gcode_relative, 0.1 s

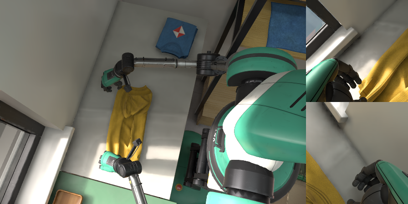R 536 -204 93, -8 -3 -100, 91 40 -9, 26, tips 15 26 124, 20 67 125, 4 67 125, -12 68 122, -27 70 109. L 442 117 85, 0 0 -100, -99 15 0, 26, tips 15 -26 124, 21 -68 125, 4 -67 125, -12 -68 121, -27 -70 110. Base. Camera 247 195 1199, 8 -32 -94, -97 -24 0

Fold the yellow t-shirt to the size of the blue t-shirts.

T1 G91 G1 X-0.2 Y-2.2 Z0.0 A0.0 B0.0 C1.5 S31.3
T1 M100 (thumb) 0.3 -2.3 -0.4
T1 M100 (index) 1.0 3.2 -0.1
T1 M100 (middle) -0.3 3.6 -0.1
T1 M100 (ring) 0.0 4.0 0.0
T1 M100 (little) 0.7 4.7 -0.7
T2 G91 G1 X-2.9 Y-7.9 Z2.9 A0.0 B0.0 C-2.0 S31.0
T2 M100 (thumb) 0.0 3.1 0.0
T2 M100 (index) 0.0 -3.1 0.0
T2 M100 (middle) 0.0 -4.1 0.0
T2 M100 (ring) 0.0 -2.9 0.0
T2 M100 (little) 0.0 -2.8 0.0
